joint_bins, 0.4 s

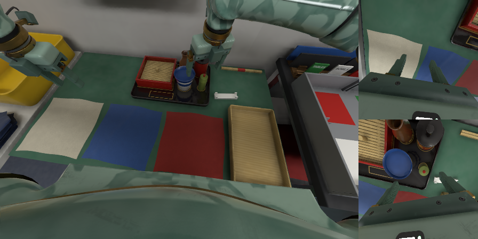R joints 108 21 -91 94 121 -102 81, 539 -46 126, 12 6 -99, 41 -91 -1, 104. L joints 112 84 -89 125 132 -115 80, 412 381 149, 8 -1 -100, 1 -100 1, 60. Torso joints 227. Base. Head 6 64. Camera 177 6 439, 43 4 -90, 10 -100 0

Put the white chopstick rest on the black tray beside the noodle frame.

135 167 117 159 131 130 161 250 128 128 128 128 128 128 128 139 128 128 128 128 128 128
